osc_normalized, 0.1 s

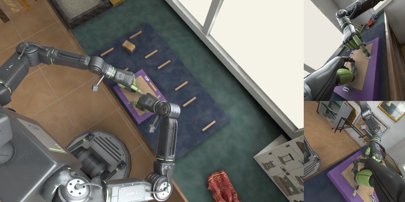R 451 -139 37, -1 14 -99, -7 99 14, 0, tips 33 78 94, 32 108 122, 5 40 64, -10 37 59, -22 38 55. L 495 -21 23, 17 -29 -94, -33 89 -33, 0, tips 33 -78 94, 29 -109 121, 5 -40 64, -10 -38 58, -22 -38 54. Base. Camera 259 -359 1042, 23 20 -95, 64 -77 -1

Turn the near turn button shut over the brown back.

[0.032, 0.022, -0.001, -0.002, 0.001, 0.114, 1.00, 0.000, 0.000, 0.000, 0.000, 0.000, 0.000, 0.000, 0.000, 0.000, 0.000, 0.000, 0.000, 0.000, 0.000, 0.000, 0.000, 0.000, 0.000, 0.000, 0.000, 0.000, 1.00, 0.000, 0.000, 0.000, 0.000, 0.000, 0.000, 0.000, 0.000, 0.000, 0.000, 0.000, 0.000, 0.000, 0.000, 0.000, 0.000, 0.000, 0.000]
